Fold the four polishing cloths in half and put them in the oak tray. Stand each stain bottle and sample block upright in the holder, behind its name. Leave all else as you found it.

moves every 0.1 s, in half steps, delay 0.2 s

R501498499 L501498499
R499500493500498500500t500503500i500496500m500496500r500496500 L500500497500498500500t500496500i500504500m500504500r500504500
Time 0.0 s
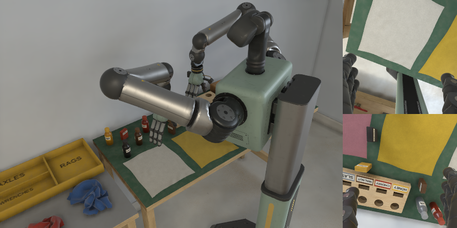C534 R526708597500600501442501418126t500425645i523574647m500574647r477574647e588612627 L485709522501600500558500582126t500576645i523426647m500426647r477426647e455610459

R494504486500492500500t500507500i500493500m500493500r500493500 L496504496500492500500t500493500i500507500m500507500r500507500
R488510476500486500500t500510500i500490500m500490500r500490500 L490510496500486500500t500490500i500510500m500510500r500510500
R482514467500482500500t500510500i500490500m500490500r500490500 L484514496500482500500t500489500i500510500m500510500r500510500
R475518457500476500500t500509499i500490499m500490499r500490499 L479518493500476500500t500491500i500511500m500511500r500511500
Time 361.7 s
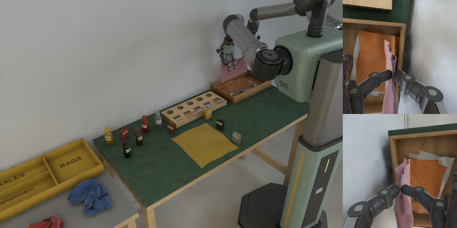C534 R617718740490599513557517419000t500491644i523587642m500509644r477578645e681626686 L577718715490598514443482580000t500499644i523422645m500481645r477422645e574628632

R496534501 L494534503
R506532489 L503534489500500500500
R513528476 L513528476
R520526469500502500500 L520526466e476518496
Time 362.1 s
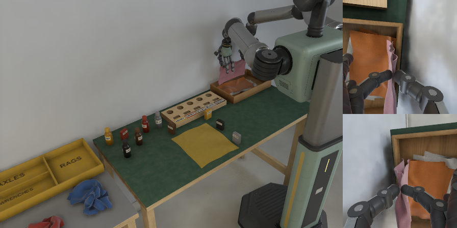C534 R615724743490598514557517420000t500491644i523587642m500509644r477578645e677631686 L575725717490598514443483580000t500499644i523422645m500481645r477422645e576634634

R522524468499502499500 L522524465499500499500e479518496
R520524469497500497500 L519526468496500496500e490514498
R520528469494500497500 L519528468494500494500
R519528470493500496500 L519528468493500496500
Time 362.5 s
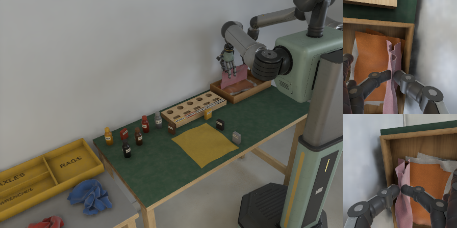C534 R618731738490599514556517419000t500491644i523587642m500509644r477578645e683633687 L579731712490599513443483581000t500499644i523422645m500481645r477422645e571636632

R520528469493500496500 L519528468493500496500
R520526469494500494500 L520526469494500494500
R522524468494500494500 L520526469494500494500
R522522465493500496500 L520524466494500494500
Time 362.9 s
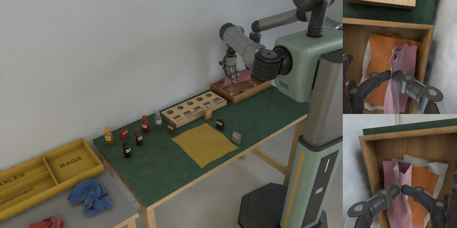C534 R622737732493599510557512419000t500491644i523587642m500509644r477578645e686635688 L583738706493599509443489581000t500499644i523422645m500481645r477422645e569638632

R523520466494500497500 L522522465494500497500
R523520466494500497500 L522522465494500497500
R522520465493500496500 L523522466494500494500
R520518469 L519518470496500496500
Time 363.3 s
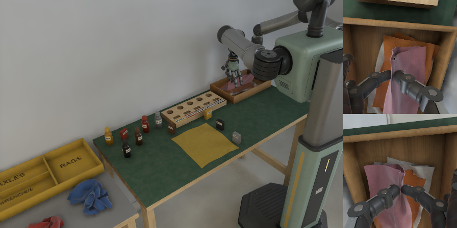C534 R627743725496600505557506418000t500491644i523587642m500509644r477578645e689637689 L587743699497600504442494582000t500499644i523422645m500481645r477422645e566641631

R514514475497500497500 L513514476497500497500
R512508480497500497500 L512510480496500499500
R509506486497500497500 L507506485
L503502492499500499500
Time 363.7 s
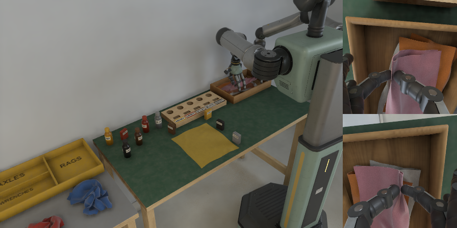C534 R632747719499600502557502418000t500491644i523587642m500509644r477578645e691639690 L592748693499600501442499582000t500499644i523422645m500481645r477422645e564643630

L500500494
hold
hold
L500498497
